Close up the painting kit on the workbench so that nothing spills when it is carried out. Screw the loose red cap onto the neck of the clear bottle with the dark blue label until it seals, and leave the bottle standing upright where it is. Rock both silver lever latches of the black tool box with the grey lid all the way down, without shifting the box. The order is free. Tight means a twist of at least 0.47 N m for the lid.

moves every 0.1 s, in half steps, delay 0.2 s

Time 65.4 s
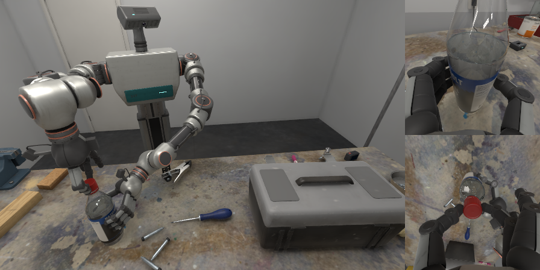C532 R417591340500600500474500597027t500477644i523578645m500521646r477577645e364546407 L418628340453526416413500549060t500539645i523465646m500462646r477462647e494589453

R500506498500608500500
R500504498500608500500
R500504500500608500500
R498506498500608500500 L500500498
R498504498500608500500
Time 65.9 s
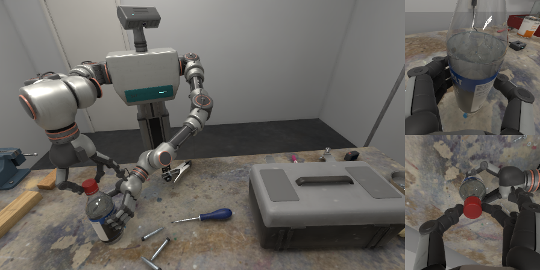C532 R417591341500600500565500576027t500477644i523577645m500522646r477577645e365548407 L418628341453526416413500549060t500539645i523465646m500462646r477462647e494588453

R498506498500608500500
R500506498500608500500
R498506498500608500500
R498506498500608500500
R498506498500608500500
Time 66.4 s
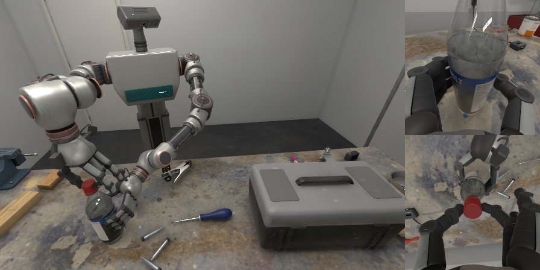C532 R417591341500600500599499486027t500477644i523577645m500522646r477577645e365550407 L418628341453526416413500549060t500539645i523465646m500462646r477462647e494588453

R498506500500608500500
R498506500502608500500
R498508498502608500500
R498508498500608500500
R498508500500608500500
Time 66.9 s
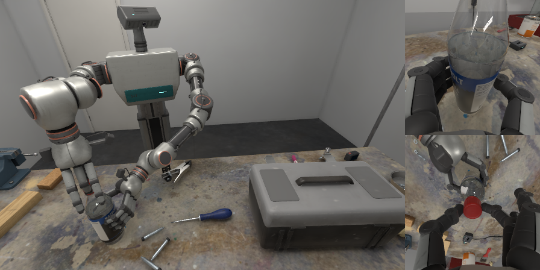C532 R417592341500600500541499409027t500477644i523577645m500522646r477577645e365552407 L418628341453526416413501549059t500539645i523465646m500462646r477462646e494588453

R498510500500600500500
R498510498502586500500
R498510498502562500500
R498510500500530500500
hold
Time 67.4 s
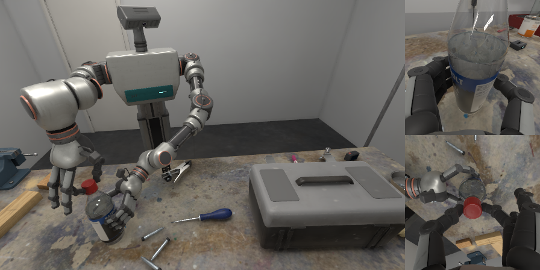C532 R417592340500600499455500411027t500477644i523577645m500522646r477577645e366554407 L418628340453526416413501549059t500539645i523465646m500462646r477462647e494588453

R496510497502502502500
hold
hold
R498510500500500500500
hold
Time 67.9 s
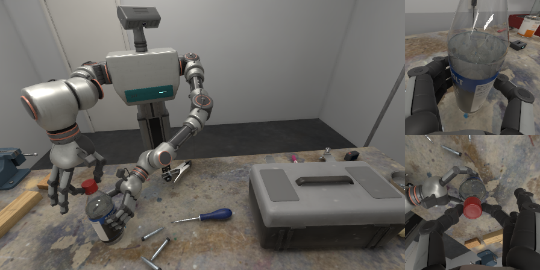C532 R417592341500600499448499415027t500477644i523577645m500521646r477577645e367555407 L418628340453526416413501549059t500539645i523465646m500462646r477462647e494589453

hold
R496510497502526500500
R498510498502552500500
R498510498500554500500e496504499
R498510500500546500500e492504499
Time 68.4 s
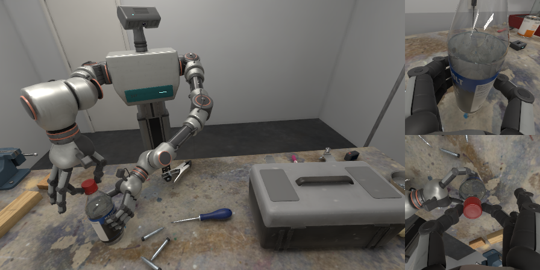C532 R417592341500600500437500422027t500477644i523577645m500521646r477577645e367555407 L418628340453526416413501549059t500539645i523465646m500462646r477462647e494589453

R496510499502528500500
hold
hold
R498508498500518500500
R496508499500530500500
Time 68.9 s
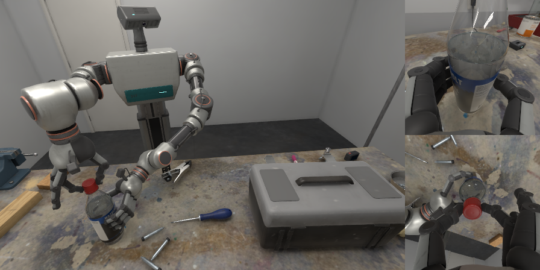C532 R417592341500600500419500441027t500477644i523577645m500521645r477577645e367555407 L418628341452526416413501550059t500539645i523465646m500462646r477462647e494588453

R496508499500522500500
hold
hold
R498508500502514500500
R498508500502522500500
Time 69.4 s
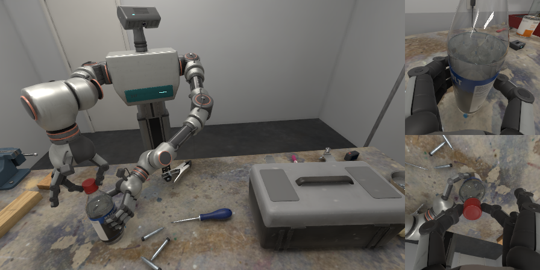C532 R417592341500600499412500452026t500477644i523577645m500521645r477577645e367556407 L418628341452526416413501550059t500539645i523465646m500462646r477462647e495588452

R498508498502516500500
R498508498500508500500
hold
hold
R498508500502514500500
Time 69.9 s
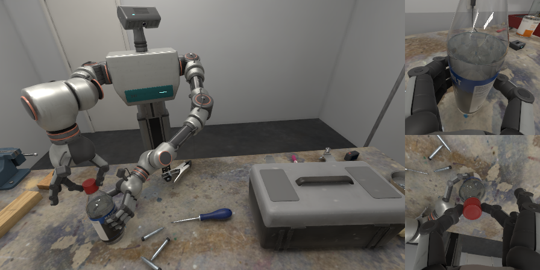C532 R417592341500600499408500460027t500476644i523577645m500521645r477577645e367556407 L418628341452526416413501550059t500539645i523465646m500462646r477462647e495587452

R498508500502526500500
R498508498500528500500
R498508498500522500500
R496508497500514500500
hold
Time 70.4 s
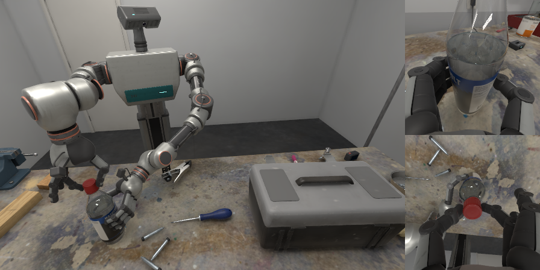C532 R417592341500600499404500473027t500476644i523577645m500521645r477577645e367556407 L418628341452526416413500550059t500539644i523465646m500462646r477461647e495587452

hold
hold
R500502498500500500500
Rt500526489m500464482
hold
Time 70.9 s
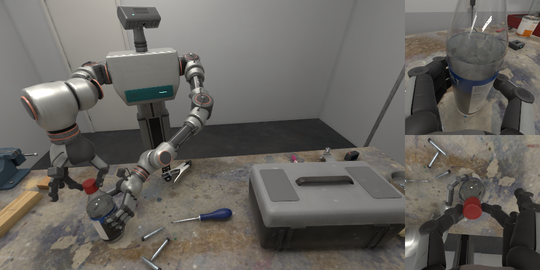C532 R417592341500600499403500476027t500476644i523577645m500521645r477577645e367557407 L418628341452526417414500550059t500539644i523465646m500462646r477461647e495587452

hold
R500500500500500500500
hold
hold
hold
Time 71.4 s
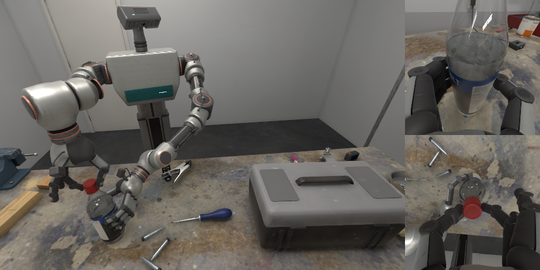C532 R418592341500600499404500473027t500476644i523577645m500521646r477577645e367557407 L418628341452526416413500550059t500538644i523465646m500462646r477461647e495587452

hold
Rt500513496m500480493 Lt500487498i500508499m500507500r500508499
Rt500500499m500499500 Lt500501500i500501500m500501500r500501500
Rt500499500m500501500 Li500499500m500499500r500499500
Rt500499500m500501500 Lt500501500i500499500m500499500r500499500
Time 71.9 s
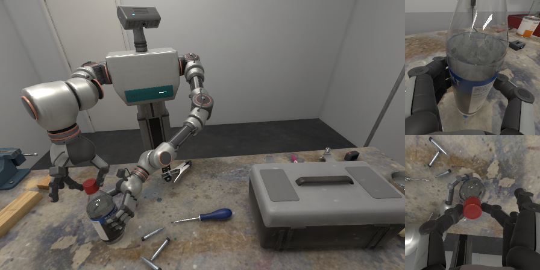C532 R418592341500600499404500473028t500476644i523577645m500521646r477577645e367557407 L418628341452526416413500550060t500539644i523465647m500462647r477461647e495587452

Rt500499500m500501500 Lt500501500i500498500m500498500r500498500
Rt500498500m500502500 Lt500501500i500498500m500498500r500498500
Rt500492500i500510495m500508500r500510495 Lt500507500i500489500m500492500r500492500
Rt500491500i500514492m500508500r500514492 Lt500513500i500483499m500486499r500486499
Rt500491500i500514492r500514492 Li500487499m500489499
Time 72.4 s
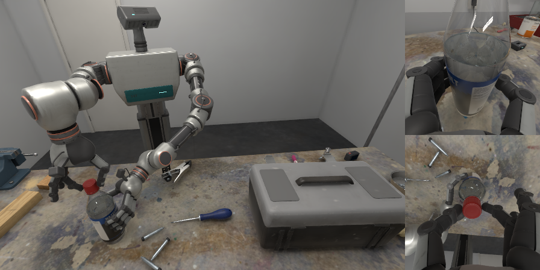C532 R417592341500600499403500474034t500473645i523578645m500524646r477578645e367557407 L418628340453526416413500549067t500543645i523461647m500458647r477457647e494588453

Rt500495500i500513491r500513491 Lt500507500i500494500m500495500r500495500
Rt500499500i500512491r500510493 Lt500502500r500501500
Rt500501500i500510492r500508494
R498502500500496500500r500505496 Li500501500m500501500
R498506500502484502500r500504497
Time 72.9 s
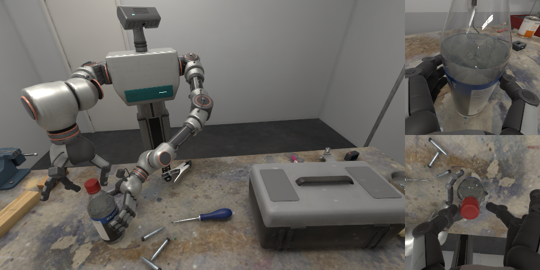C532 R417592341500600499403500474049t500465645i523597633m500532646r477597634e367557407 L418628340453526416413500549088t500553645i523448647m500447646r477447646e494589453

R496488499502480502500t500504500i500502499m500496500r500504497 L503498507t500506500i500495500m500495500r500495500
R496452501500488500500t500504500 L510494516t500511500i500489500m500489500r500490500
R490434509496482497500t500505500m500496500e480462497 L516490527t500515500i500484500m500484500r500485500
R483440519492460497500t500499500m500496500e440458496 L519484535t500517500i500484500m500487501r500487501
R473458526490440496500m500496500e411456500 L522482540t500512501i500491500
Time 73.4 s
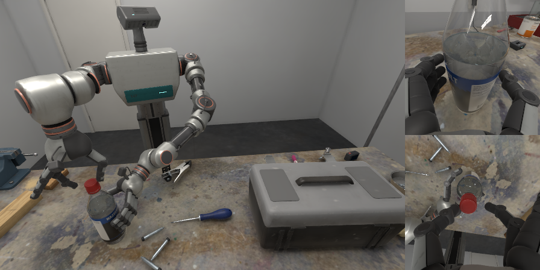C532 R417586341500600499407500463044t500468645i523603629m500529646r477603629e368554407 L420627342453526416413500549100t500559645i523441647m500441647r477441647e497591454

R469472529490428496500m500496500e408468503 L525478545i500493500m500493500r500493500
R470484534488424496500m500496500e416494503 L532476550t500504500r500495500
R480488537488424496500m500496500e422506507 L539474549t500503499
R489492543486424500500m500496500 L543472548506498499500
R495494546484426501500m500496500 L544468544514492498500
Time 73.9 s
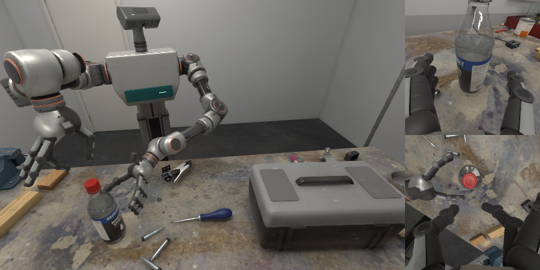C532 R410577348506599490445495417039t500466645i523603629m500524646r477603629e347546407 L427621355453526416413500549126t500574646i523426647m500427647r477427647e511599462

R497498546484426501500m500496500 L544468540521486497500
R499498544483426503500m500496500 L545466536525484496500
R501500543481426505500m500496500 L547466534527482494500
R505504543481428507500m500496500e460508512 L549464532525480494500
R505504545480428509500m500496500e466504511 L550464530525480494500
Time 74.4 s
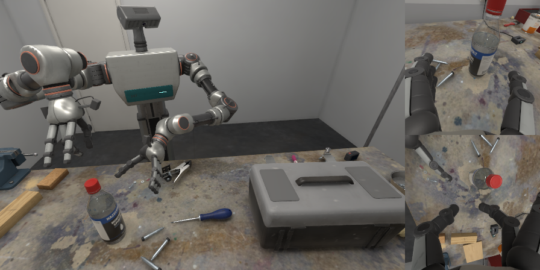C532 R409576361514597480513479403034t500466645i523603629m500518646r477603629e331549410 L440613366463541417408496539126t500575645i523426647m500426647r477426647e524598468

R507502546478428511500m500496500e468502511 L546460530525480494500
R507504544476428510500m500496500 L542456527523478494500
R507504544476428512500m500496500 L539450523521478493500
R509504544475430514500m500496500 L534444516521476493500
R509506544473432514500m500496500 L527438510521476493500
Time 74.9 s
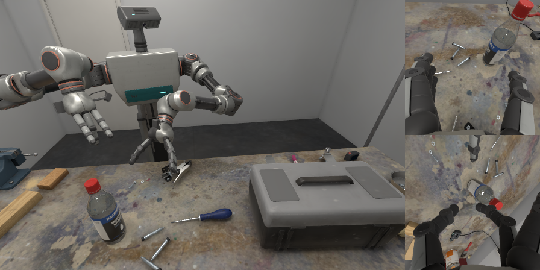C532 R411577373521593471572465440028t500466645i523603629m500513646r477603629e322551413 L453602374482560422402495519126t500576645i523426647m500426647r477426647e530589467

R509506542471430516500m500496500 L518436503519476493500
R507506544471432518500m500496500 L509438497517478493500
R509506544470434519500m500496500 L503442492515480492500
R509506542470436519500t500503500m500496499r500499501 L500448490513480492500
R508504538470440519500t500512498i500497502m500485492r500495504 L496456489509482493500
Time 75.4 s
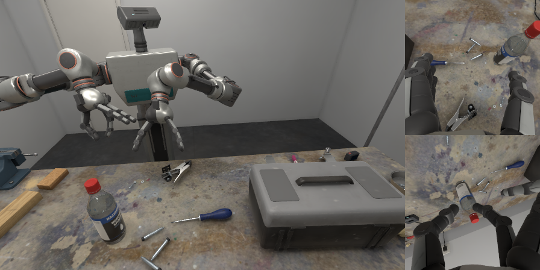C532 R414578385528588463596472507023t500466645i523603629m500507646r477603629e316553415 L459586376501573432400499497126t500576645i523426647m500426647r477426647e526573459

R506504535473448518500t500504500i500500499m500499500r500500501 L493462491507484493500
R507504530477458515500t500504501i500501499 L495468491507488495500
R506504523484466512500t500503501m500506504 L495472491507490495500
R504502515489478508500 L497482493e483468493
Rt500505500 L498492498500496498500e494482497
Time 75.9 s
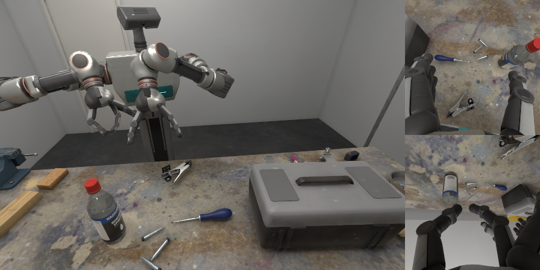C532 R416579394534583456583496556013t500472645i523602629m500502645r477601630e314554416 L459575374515578439402505483126t500576645i523426647m500426647r477426647e515561453

Rt500505500
Rt500505500 L500500500500500500500
Rt500505500
Rt500505500
Rt500505500 B501502500
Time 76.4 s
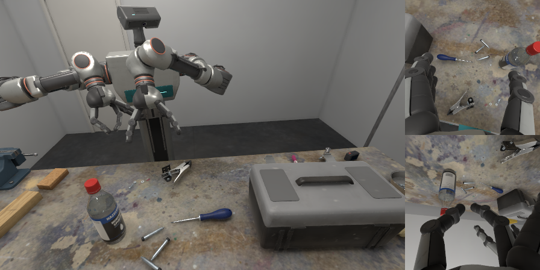C532 R416579395535583456579500562008t500478645i523603629m500504646r477602629e314554417 L458573373517578440402507481126t500576645i523426647m500426647r477426647e513557452

Rt500505500 B502507499
Rt500505500 B503513497
Rt500505500 B505520495
Rt500505500 B507527494
Rt500505500 B508533493
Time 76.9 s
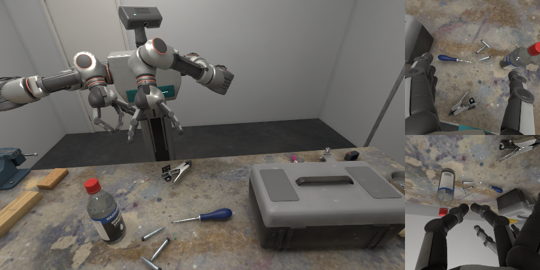C532 R419579395535583456579500561001t500485645i523603629m500504646r477602629e316554417 L461573373517578440402507481126t500576645i523426647m500426647r477426647e515557452

Rt500505500 B509538492
Rt500505500 B510543491
Rt500505500 B511548490
Rt500508496i500496504m500487494r500497503 B512553489
Rt500503498i500494505m500493497r500494505 B512557488
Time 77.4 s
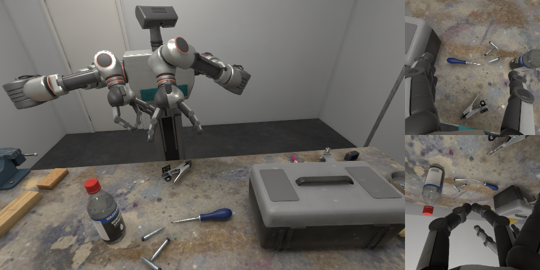C532 R436579397533583455581500559000t500490645i523603629m500505647r477602629e332554421 L477573373515578440402507484126t500576645i523426647m500426647r477426647e532557450

Rt500503498i500494505 B512561487
Ri500495504r500494505 B513564487
Rt500503499i500495504m500495498r500494505 B513567486
Ri500495504r500494504 B511569485
Ri500497502r500498501 B511571485
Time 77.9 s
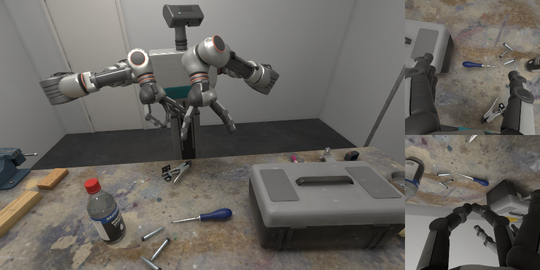C532 R463579399531583453584500555000t500491645i523597634m500504647r477596635e359554428 L503573373512578439401507489126t500576645i523426647m500426647r477426647e561557447

B511571485
Rt500503498r500499500 B510572485
Ri500498501r500499501 B509571485
Rm500496498 B508570486
Rt500502499 B507569486
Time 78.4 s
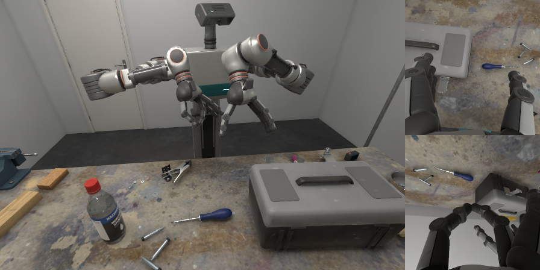C532 R494579402528583451587500550000t500490645i523593637m500505647r477591637e392554437 L533573374509578439400507495126t500576645i523426647m500426647r477426647e594557445

B506567486
B505564487
B504560488
B504556488
B503552489
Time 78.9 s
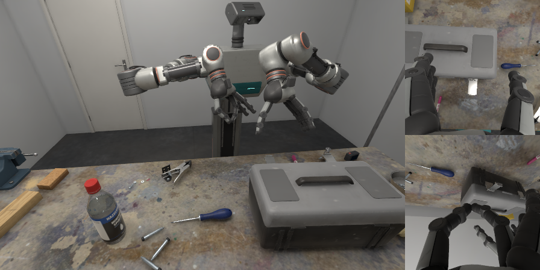C532 R524579405525583450589500545000t500490645i523591638m500504646r477591638e424554445 L561573376505578438400507500126t500576645i523426647m500426647r477426647e626557442

B501547490
R498500502500498500500 B501542491
B502536493
B501530494
B500524495
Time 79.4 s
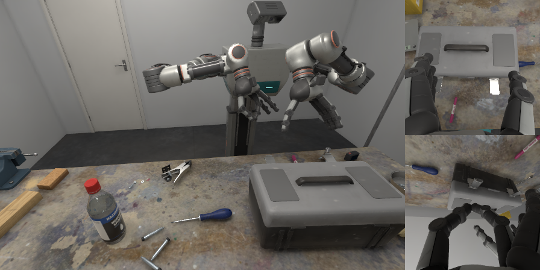C532 R545579408524583449591500543000t500490645i523591638m500504646r477591638e448554452 L581573377503578438400507504126t500576645i523426647m500426647r477426647e650557441

B500518496
B500512498
Rm500497498 L498500502
hold
hold
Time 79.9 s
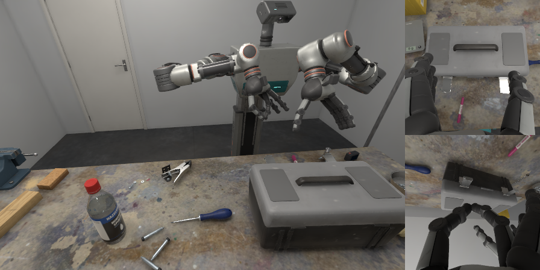C532 R554579409523583449591500541000t500490645i523591638m500504646r477591638e458554455 L589573377502578438400507505126t500576645i523426647m500426647r477426647e660557440

Rt500502499
hold
hold
hold
hold
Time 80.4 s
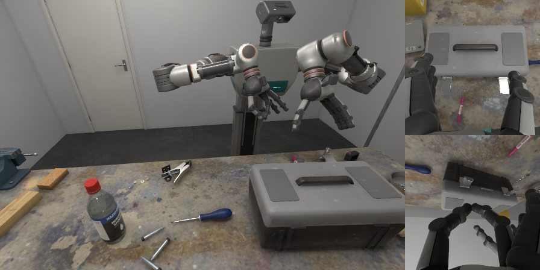C532 R553579409523583449591500541000t500490645i523591638m500505646r477591638e458554455 L588574377502578438400507505126t500576645i523426647m500426647r477426647e660557440

hold
hold
R502518486492500497500 L500516488504500501500
R507540473485500493500 L500532476510500500500
R508558461479500491500 L500546465514500500500
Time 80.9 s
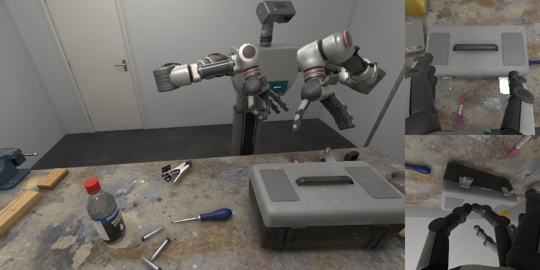C532 R553579408524582448591500541000t500490645i523591638m500505646r477591638e458554455 L588574377502579438400507505126t500576645i523426647m500426647r477426647e661557440

R508566453476500488500 L497554459516500501500
R508568451474498486500 L497556459516500499500
R510568453472498487500 L498554461516500499500
R509566459474500488500 L498554463514500500500
R508564465477500490500 L500556465512500500500
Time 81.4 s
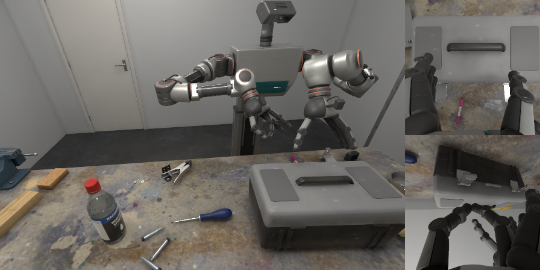C532 R555595396531568433591499542000t500490645i523591638m500505646r477591638e457569457 L588587367503587450400507506126t500576645i523426647m500426647r477426647e654560440

R506562479 L500550476508500501500
R505560495 L500542488
R506554503502500500500 L500534498498500500500
R507548507508500503500e507510497 L500528500498500498500
R504546499513500506500 L500524500499500496500
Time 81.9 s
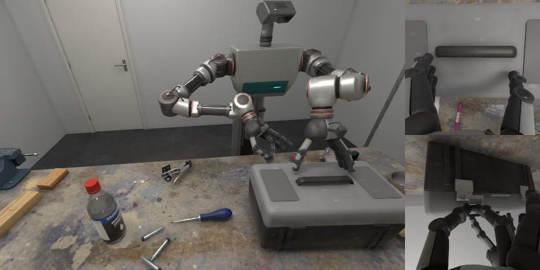C532 R557612390534557426591500542000t500490645i523591638m500505646r477591638e457584461 L588601361503591458400506506126t500576645i523426647m500426647r477426647e647563440

R504544488515500507500 L500520500499500492500
R504538478513500506500 L500526500502500490500
R503530472511500506500t500501499 L498530498502500490500
R501522472510500504500 L496532497502502488500t500497502
R500514476508500501500 L496534497502502486500t500496502r500501500
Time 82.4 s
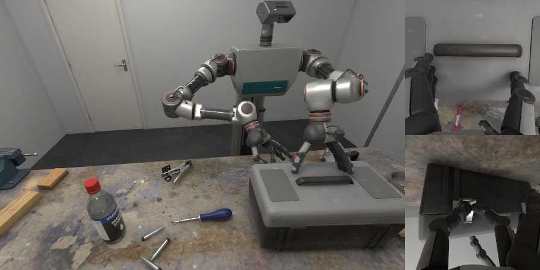C532 R559623389531567432591500542000t500490644i523591638m500505646r477591638e461586459 L588603361504590456400507505126t500578644i523426647m500426647r477426647e647565440

R497508483
R497504491502500500500 Lt500495503
Rt500502499 Lt500494503
Lr500502500
R497504493 Lt500494503
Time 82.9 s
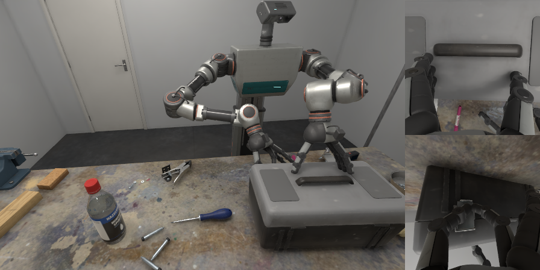C532 R559625386530570435591500542000t500490644i523591638m500505646r477591638e463585456 L588603361504590456400507505126t500578644i523426647m500426647r477425646e647565440

Lt500493503
R497504491 L496538499r500503501
R498504486 L495542503
R499506482 L495544505t500492502r500504502
R497506481 L497544506
R497506483t500505498i500501499m500491496r500500499 L497544508t500491502r500506503
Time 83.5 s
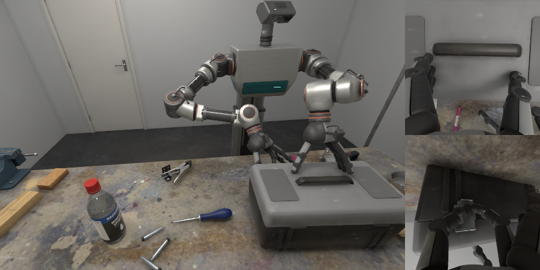C532 R559625384530570435591500542000t500490644i523591638m500505646r477591638e463585456 L588603361503590456400506505126t500578645i523426647m500426647r477423645e648565440

R497506481t500513493i500500501m500477486r500499500 L497544508r500508504
R499506480t500520488i500496502m500466476r500497502 Lt500489504r500509504
R502506478t500519488i500493504m500466475r500494504 L500544502r500511505
R502506476t500515491i500494504m500470479r500493504 Lt500488505r500512505
R502506476t500508495i500493504m500478486r500493504 Lr500513505
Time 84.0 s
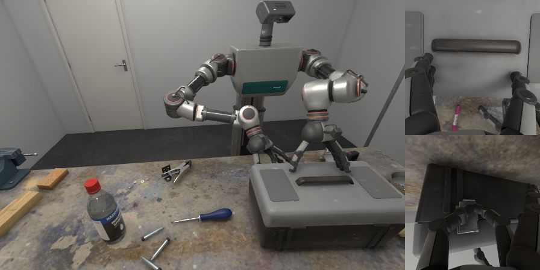C532 R558626383530570435591500542000t500495641i523589639m500505645r477590639e464585456 L587604363503589455400506504126t500579643i523426647m500426647r477421644e648566440

R502504476t500490504i500517488m500504502r500517488 Lt500487506r500513505
Rt500489504m500504502 Lt500486506r500514505
Rt500489504m500504502 Lt500485506r500515505
Rt500489504 L500544498r500515505
R501504480m500499500 Lt500484507r500516506
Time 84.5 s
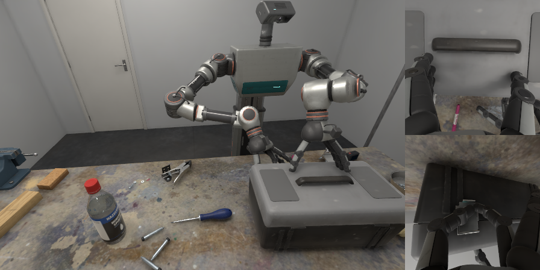C532 R559626382530570436591500542000t500494639i523599633m500509647r477599632e464585455 L587603363504589455400506504126t500579643i523426647m500426647r477422645e648566440

Rt500491505m500498500 Lt500483507r500516506
Rt500490504m500495497 Lt500482507r500517506
R500498498498500500500m500496497 L501542492
R500490522496498497500t500489505m500502499 L502540486504506487500t500482506r500518505
R511484546494498497500t500491504m500509501 L503540484504504490500t500481506
R525472559492498497500m500510502 L503540484501502492500r500519506
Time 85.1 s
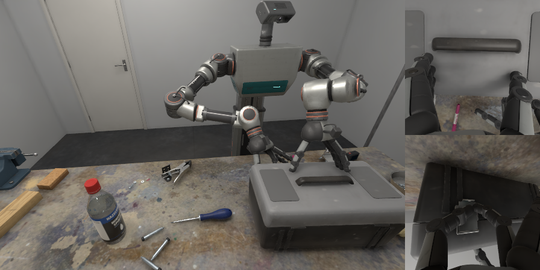C532 R559625383530570435591500542000t500491640i523602629m500507646r477602629e464585455 L587603363504590456400506504126t500578644i523426647m500426647r477423646e648566440

R549466545492496497500 L505540485501502494500t500481506r500520506
R576462521493496495500t500497501m500500501e548504465 L507540485500500498500r500521507
R593458501493498495500t500502501m500495500e569498450 L509540485502500500500t500482505r500523507
R601458492491498494500 L509542483502500502500r500524508e505528505
R601458490491496494500m500494499 L509542483501500506500r500526508e513532506
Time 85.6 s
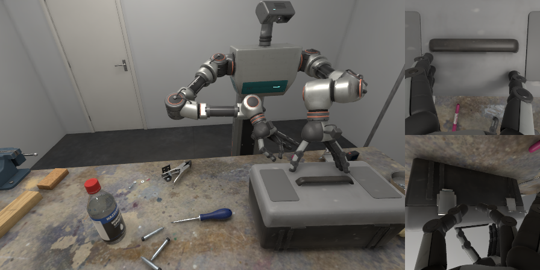C532 R569616396534563431590500544015t500483644i523602629m500515647r477602629e467587454 L587603363501590457400505506126t500575645i523426647m500426647r477421644e648566440

R601460490491496494500t500505500m500494499 L511542484498500510500r500528509
R600468484491496494500t500505500m500494500 L511544484500500512500t500486504r500529509
R603482476492496497500t500505500 L513544484500500514500t500489504r500531509
R594508469492498497500t500505500 L513546484499500516500t500492503r500532509
R580536467492498497500t500505500 L511546484499500518500t500494502r500533509
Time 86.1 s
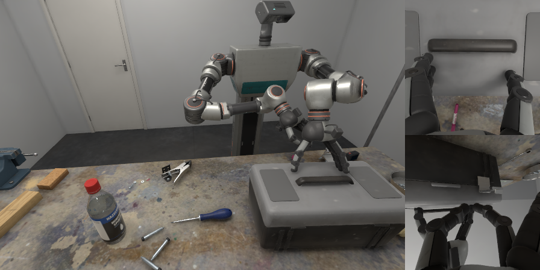C532 R596603395539555426588500547002t500487645i523602629m500507646r477602629e490587442 L586603363500590457400502506125t500569647i523426647m500426647r477420644e648567440

R553556476498498498500t500505500 L511548484501500520500t500497501r500533509
R524564490504498501500t500504498m500493497 L509548483500500522500t500501500r500534509
R509568493510500504500t500503498i500496503m500493497r500496503e507516505 Lt500503499r500535509
R510566491515500509500t500503498i500495504r500495504e510506502 Lt500506498
R509556479517500509500i500495504r500495504 Lt500508497r500536509
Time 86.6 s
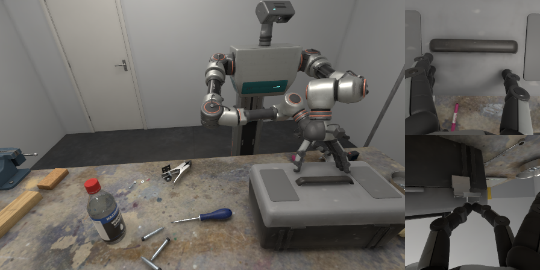C532 R613611391541552425588500548000t500491645i523602629m500506647r477602629e506593440 L587603363499591458400502506121t500565649i523426647m500426647r477422645e649567440

R509548469517498509500i500494505 Lt500508497r500537509
R506536463515500509500i500494505r500501499 Lr500537509
R504526464511500506500i500495503 Lr500538509
R503518470508500503500t500503499i500499500m500495498 L507550485t500502499
R502512474i500501499 L506550489r500539509
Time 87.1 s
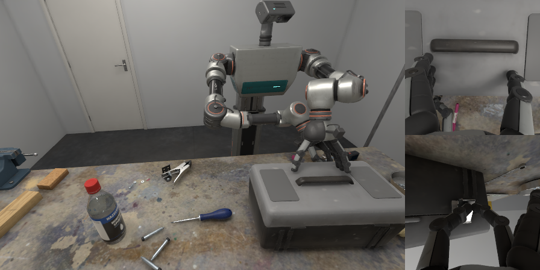C532 R615623388537564432588500548000t500491645i523595636m500505647r477593637e510593439 L587603363500591458400503505126t500573646i523426647m500426647r477423645e649567440

R502510478i500499501 L506550491r500539509
R501510480502500500500 L505550493r500540509
R503508480t500502499 L505550495t500501500
R504508478t500507496i500499500m500486492r500504497 L505550497r500540508
R504508476t500515492i500499500m500473483r500503498 L505550497r500540508
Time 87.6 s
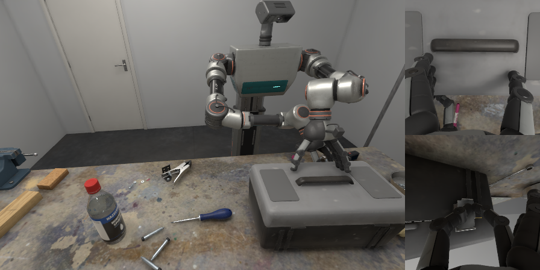C532 R615625384536566434588500548000t500492644i523592637m500505647r477592638e511592439 L587603363500590457400503507126t500575645i523426647m500426647r477424646e650567440

R504508476t500521487i500497502m500464473r500501499
R504508478t500519488i500493504m500466475r500498502 Lr500541508
R504506476t500512493m500474483r500492505
Rt500505497i500493504m500483490r500493504 Lr500541507
R504506478t500497500i500493504m500492496r500490506 Lr500542507
